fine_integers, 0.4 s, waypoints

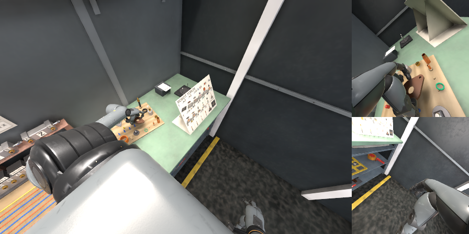R 293 -197 886, 1 1 -100, 100 0 1, 96, tips 17 -13 122, 29 106 123, 6 107 125, -18 107 121. L 329 608 896, -1 1 -100, -99 -13 1, 31, tips 16 -14 111, 27 -79 111, 6 -44 65, -14 -43 58. Base. Head 40 52. Camera 107 49 1599, 48 40 -78, 64 -77 0
29331,-19702,88628,22205,22222,176,9600,1684,-1275,12192,2906,10600,12348,560,10704,12460,-1797,10683,12107,32886,60754,89610,23562,-20778,-253,3052,1607,-1443,11060,2683,-7863,11118,560,-4427,6466,-1351,-4259,5758,0,0,0,6984,9002

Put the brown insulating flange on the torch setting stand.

29343,-19705,88624,22208,22220,172,9600,1682,-1267,12195,2905,10594,12351,560,10697,12462,-1797,10676,12109,30769,60422,90739,18652,-25243,-99,1544,2107,-4043,10260,2483,-5463,10118,560,-4527,6366,-1342,-4278,5733,-2,0,-1,6975,8999
